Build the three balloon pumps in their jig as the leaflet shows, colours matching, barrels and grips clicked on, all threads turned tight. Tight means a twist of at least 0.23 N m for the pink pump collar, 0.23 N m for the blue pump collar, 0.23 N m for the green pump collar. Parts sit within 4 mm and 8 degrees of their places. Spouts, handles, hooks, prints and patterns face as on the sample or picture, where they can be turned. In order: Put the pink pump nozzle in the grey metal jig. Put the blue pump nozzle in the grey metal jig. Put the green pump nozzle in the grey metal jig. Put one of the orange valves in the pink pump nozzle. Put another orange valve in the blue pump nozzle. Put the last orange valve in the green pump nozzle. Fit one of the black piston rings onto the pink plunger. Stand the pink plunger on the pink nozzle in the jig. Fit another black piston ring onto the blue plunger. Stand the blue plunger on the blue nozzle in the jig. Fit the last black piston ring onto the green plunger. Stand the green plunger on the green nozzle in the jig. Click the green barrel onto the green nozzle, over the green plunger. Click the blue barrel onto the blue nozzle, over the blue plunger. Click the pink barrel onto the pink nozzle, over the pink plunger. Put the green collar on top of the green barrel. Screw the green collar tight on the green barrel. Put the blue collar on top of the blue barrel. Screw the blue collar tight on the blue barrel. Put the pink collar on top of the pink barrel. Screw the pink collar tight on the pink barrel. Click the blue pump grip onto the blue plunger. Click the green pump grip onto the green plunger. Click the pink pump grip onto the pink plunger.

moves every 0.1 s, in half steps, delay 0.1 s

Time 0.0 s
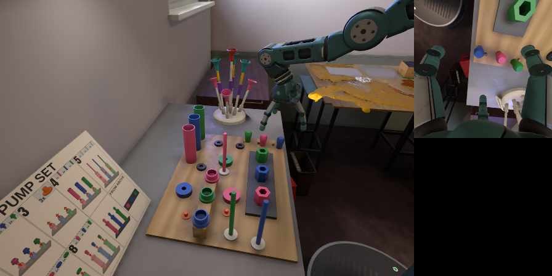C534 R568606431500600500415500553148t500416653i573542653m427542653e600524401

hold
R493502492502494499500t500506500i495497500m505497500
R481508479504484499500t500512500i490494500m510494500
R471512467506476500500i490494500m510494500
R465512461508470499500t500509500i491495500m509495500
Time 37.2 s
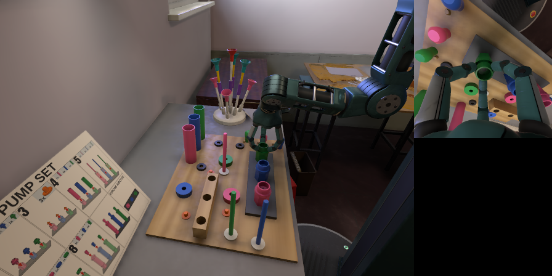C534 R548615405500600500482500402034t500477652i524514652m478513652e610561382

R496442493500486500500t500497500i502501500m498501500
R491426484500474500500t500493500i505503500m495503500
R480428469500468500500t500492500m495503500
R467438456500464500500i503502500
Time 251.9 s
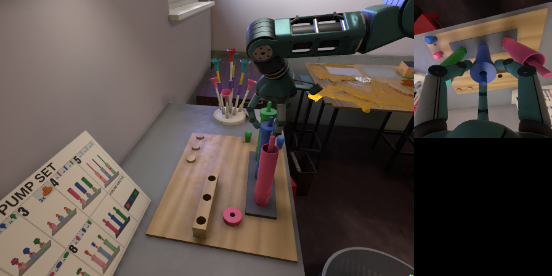C534 R543581381500600501422500438049t500468652i529517652m472516652e593509360

R500500500500414500500t500497500i503501500m497501500
R500500500500398500500i501501500
R502500499500394500500t500498500
R502500499500392500500
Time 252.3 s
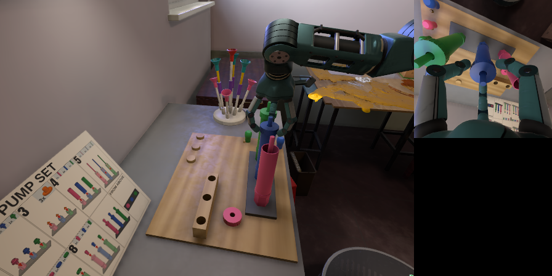C534 R543581381500600500474500403055t500465652i531518652m469518652e602523356

R502500499500392500500
R503500501500392500500
R503500501501394502500
R500500500501394502500i501500500
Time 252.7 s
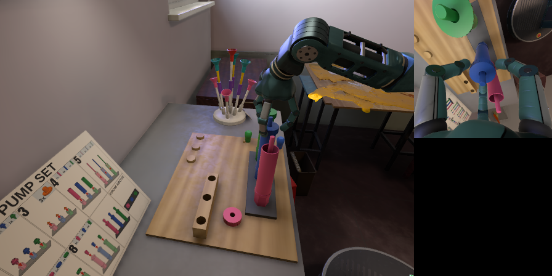C534 R543581381500600500560500420056t500464652i531518652m469518652e617537356

R501500502500400500500
R499500503500438500500
R499500503501478502500
R500500500
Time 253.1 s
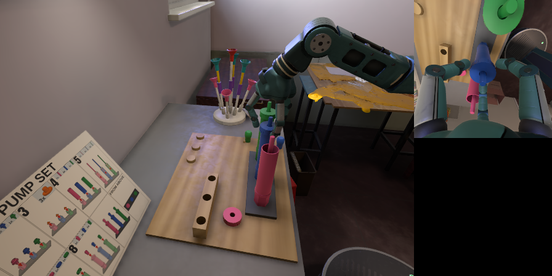C534 R543581381500600500590500457056t500464652i532518652m469518652e621540359

hold
hold
hold
R500500500500506500500t500505500i496498500m504498500
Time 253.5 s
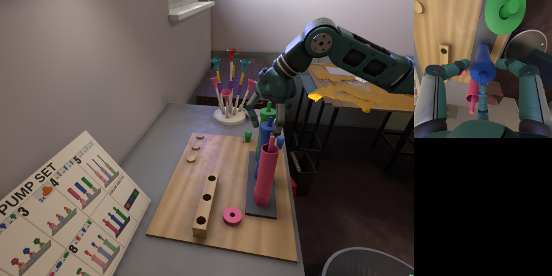C534 R543581381499600500590501457056t500464652i532518652m469518652e622540358

R500500500499518498500
R502500499499554498500t500505500i496498500m504498500
R502500499500590500500t500505500i496498500m504497500
R499500498500606500500t500501500i499500500m501500500
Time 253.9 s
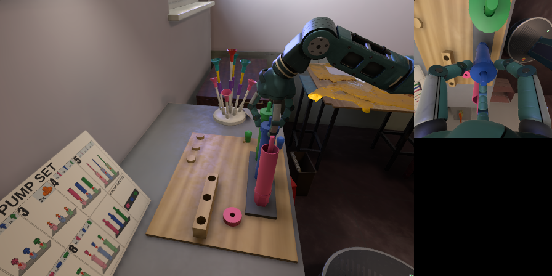C534 R544581381500600500575500434049t500468653i529517652m472516653e620539357

R497500499500608500500t500503499i495497499m505497499
R498502501502608499500t500506498i491495497m509495497
R498500501502608499500t500509496i488493495m512493495
R498500501500608500500t500509497
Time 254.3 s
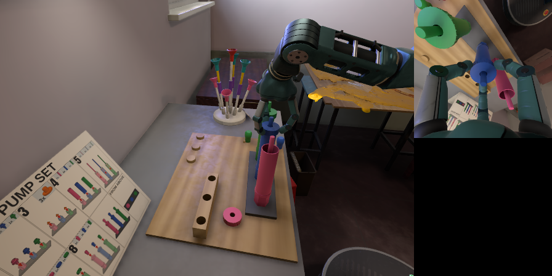C534 R543581381500600500503500400046t500469652i528516652m473516653e611532355

R498500501500606500500i489494496
R500498500500596500500
R500498500500584500500
R501498502500570500500
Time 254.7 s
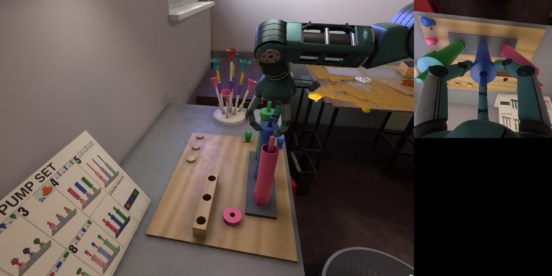C534 R543581381500600500429500430046t500470652i527516652m473516652e595514359

R503498501500540500500
hold
R500498500
hold
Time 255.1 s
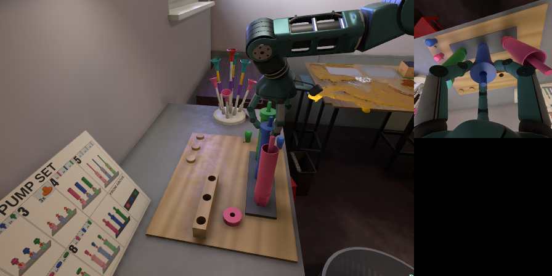C534 R543581381500600500418500443046t500470652i527516652m473516652e592508360

hold
R500498500500498500500t500505499i493496498m507496498
R500498500500494500500t500501500i498499500m502499500
R502500499500490500500t500499500i501500500m499500500
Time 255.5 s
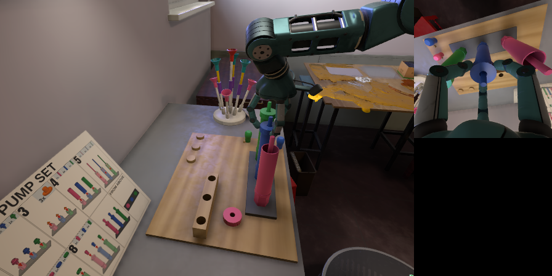C534 R543581381500600500418500442046t500469652i528516652m473516652e592507360

R502500499500480500500t500499500i501501500m499501500
R500500500500450500500t500498499i502501499m498501499
R499500498500416500500t500498500i502501500
R501500497500400500500t500498500i502501500m498501500
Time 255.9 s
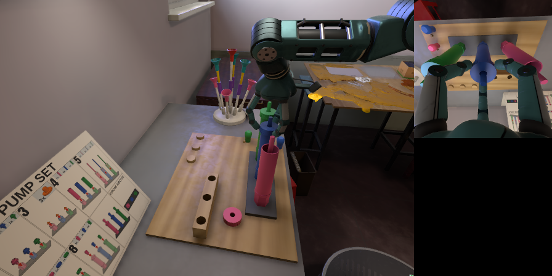C534 R543581381500600500445500416051t500466652i530517652m471517652e599519357

R502500499500394500500
R503500501500392500500t500499500
R503500501502392499500
R501500502500394500500t500499500
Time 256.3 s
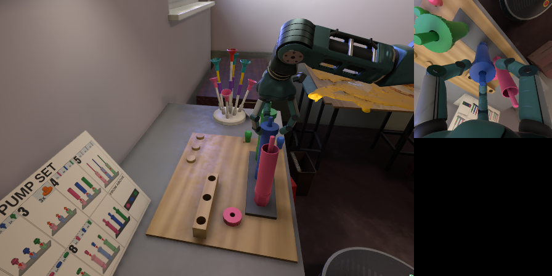C534 R543581381500600500512499401054t500465652i531518652m470518652e609530355

R500500500500392500500t500499500
R500500500501392502500
R501500502501398502500t500499500
R501500502501434502500m499501500
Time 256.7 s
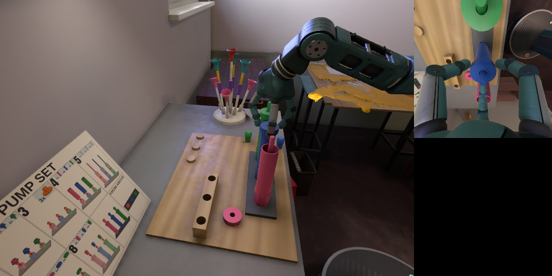C534 R543581381500600500585500447055t500464652i531518652m470518652e621539358

R501500502500474500500
hold
hold
R500500500500508500500t500502500i498499500m502499500
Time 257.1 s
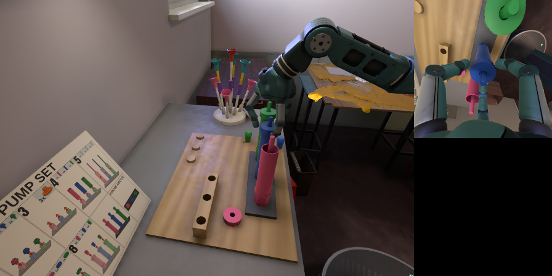C534 R543581381500600500591500458056t500464652i531518652m469518653e621540358

R502502499500520500500t500505500i496498500m504497500
R502502499500554500500
R502500499500588500500t500505500i496498500m504497500
R497500499500604500500t500499500i501500500m504497500
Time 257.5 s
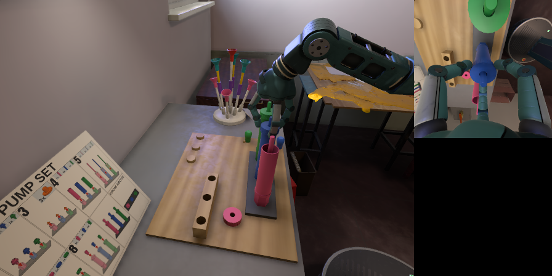C534 R544581381500600500575500434049t500468653i528516652m472516653e620539357

R497500499500608500500t500503499i497498499m504498499
R497500499500610500500t500506498i492495497m507496497
R498500501500610500500t500511497i488493496m510494496
R501498502500608500500
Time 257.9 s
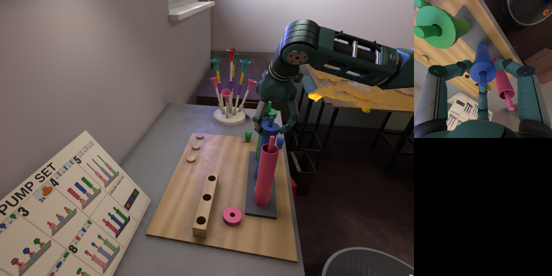C534 R543581381500600500493500400046t500468652i527516652m474515652e607529355

R500498500500606500500
R500498500502594499500
R498498501500582500500
R500498500500570500500
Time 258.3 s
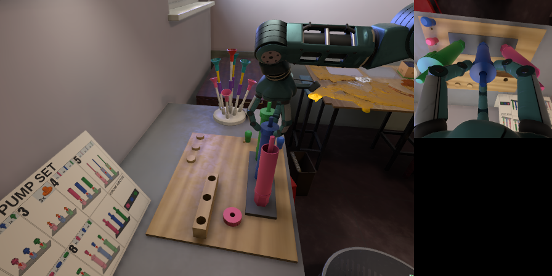C534 R543581381500600501435500424046t500468652i527516652m474515652e598518357

R503498501500542500500
hold
hold
Rt500509497i491493496
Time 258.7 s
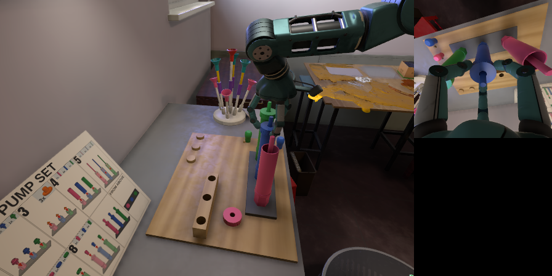C534 R543581381500600500418500443046t500468652i527516652m474515652e592508360

R500498500500496500500t500504499i495497499m504497499
R500498500500494500500t500499500i500500501m499500500
R500498500500490500500i501501500
R500500500500482500500t500499500i501501500m498501500
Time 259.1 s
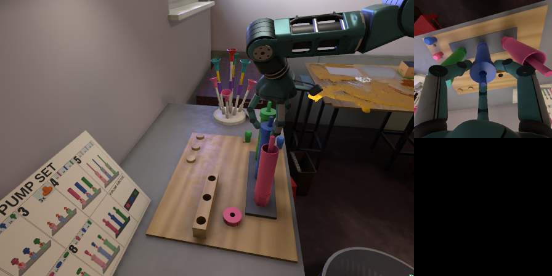C534 R543581381500600500420500440049t500467653i528516653m472516653e593509360

R499500498500450500500t500498500i502501500m498501500
R499500498500416500500t500497500i503502500m497502500
R504502499500398500500t500497500
R502500499500394500500m498501500
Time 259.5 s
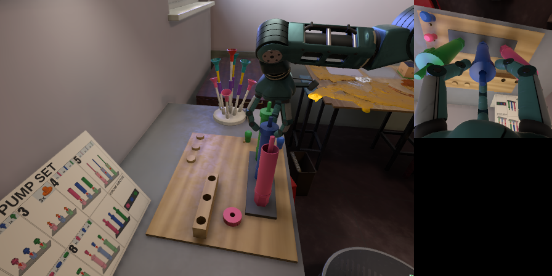C534 R543581381500600500463499407055t500464653i531518653m470517653e602523356

R502500499502394499500m498501500
R503500501502392499500
R503500501500392500500
R501500502500392500500
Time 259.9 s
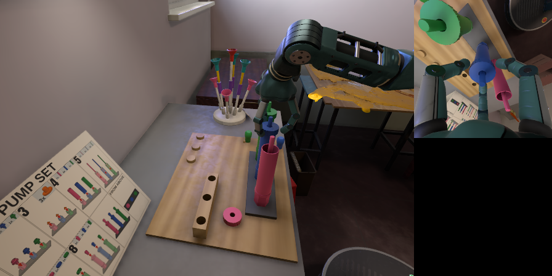C534 R543581381500600500532500405057t500463653i532518653m468518653e612533355

R500500500500394500500
R501500502500400500500
R501500502501434502500
R501500502501474502500
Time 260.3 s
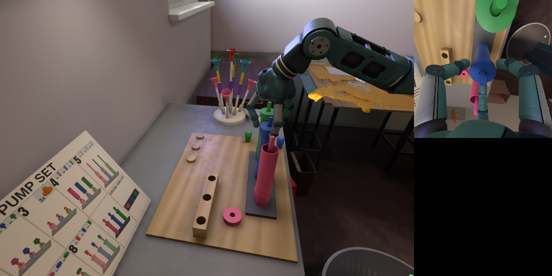C534 R543581381500600501588500452057t500463653i532518653m468519653e620539358

hold
hold
R500500500500506500500t500503500i498499500m502499500
R500502500500518500500t500506500i495497500m505497500
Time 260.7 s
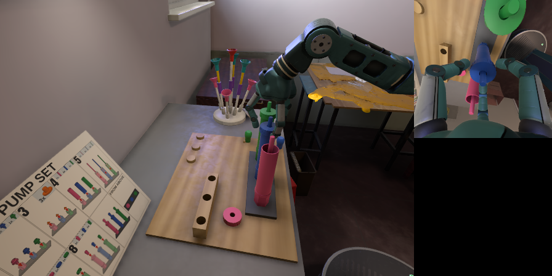C534 R543581381500600501590501457057t500463653i532518653m468519653e622540358

R502502499497554499500
R502500499499590498500t500506500i495497500m505497500
R497500499500606500500t500501500i499500500m502499500
R497500499500608500500t500504498i495497498m505497498
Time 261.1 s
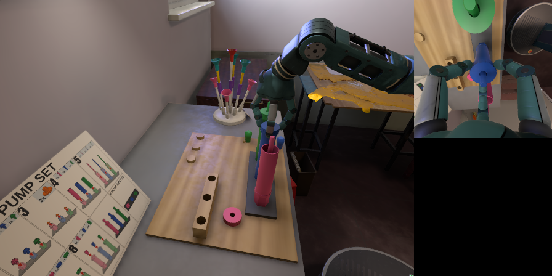C534 R544581381500600500560500420048t500468653i528516653m472516653e619538357

R497500499502608499500t500507497i491495496m509495496
R497500499502610499500t500510496i488493495m512493495
R498498501500610500500
R500498500500606500500
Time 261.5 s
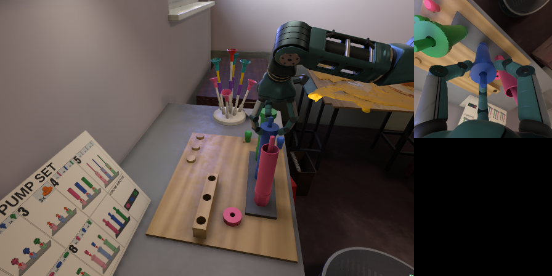C534 R543582381500600500483500402046t500469652i527516652m473516652e607529355

R501496502500594500500
R501498502500580500500
R500498500500568500500
R502496499500542500500
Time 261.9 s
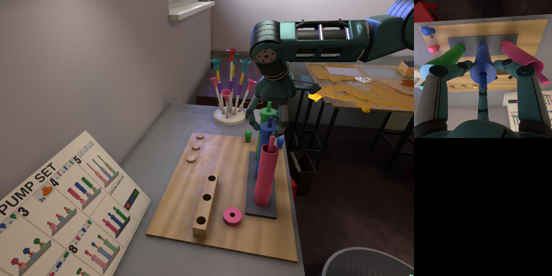C534 R543582381500600500426500433046t500470652i527516652m473516652e596514359

hold
R500498500500502500500
hold
hold
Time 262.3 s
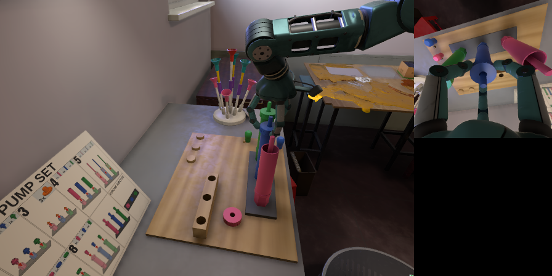C534 R543581381500600500418500443046t500470652i527516652m473516652e592506360

R502500499500498500500t500507498i491495497m508495497
R503500501500494500500t500502499i497498499m503498499
R502498499500490500500t500499500i501500500m499500500
R500498500500482500500t500499500i501501500m499501500
